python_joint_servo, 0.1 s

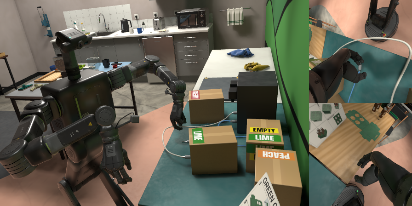R joints 87 41 -75 105 69 -104 118, 485 -175 255, -2 34 -94, 56 -78 -30, 32, tips 15 23 124, 24 71 125, 7 70 125, -10 40 66, -21 39 59. L joints 109 99 -125 122 -89 63 99, 283 418 91, 25 35 -90, 9 92 38, 32, tips 15 -23 124, 24 -70 126, 6 -70 125, -10 -40 66, -22 -39 59. Torso joints 372. Base. Camera 1105 -634 857, -63 65 -42, 75 64 -13
right.servo_j([1.526, 0.722, -1.307, 1.836, 1.204, -1.817, 2.054])
right.gripper.move(0.032)
right.move_thumb(0.015, 0.023, 0.124)
right.move_index(0.024, 0.071, 0.125)
right.move_middle(0.007, 0.070, 0.125)
right.move_ring(-0.010, 0.040, 0.066)
right.move_little(-0.021, 0.039, 0.059)
left.servo_j([1.900, 1.720, -2.188, 2.121, -1.556, 1.105, 1.727])
left.gripper.move(0.032)
left.move_thumb(0.015, -0.023, 0.124)
left.move_index(0.024, -0.070, 0.126)
left.move_middle(0.006, -0.070, 0.125)
left.move_ring(-0.010, -0.040, 0.066)
left.move_little(-0.022, -0.039, 0.059)
torso.move(0.372)
base.move(0.000, 0.000, 0.000)

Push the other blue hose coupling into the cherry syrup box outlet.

right.move_index(0.023, 0.071, 0.126)
right.move_ring(-0.010, 0.041, 0.066)
right.move_little(-0.021, 0.039, 0.060)
left.servo_j([1.896, 1.680, -2.194, 2.045, -1.465, 1.040, 1.810])
left.move_thumb(0.015, -0.024, 0.124)
left.move_index(0.024, -0.070, 0.125)
left.move_little(-0.021, -0.040, 0.059)
base.move(0.000, 0.000, -0.001)
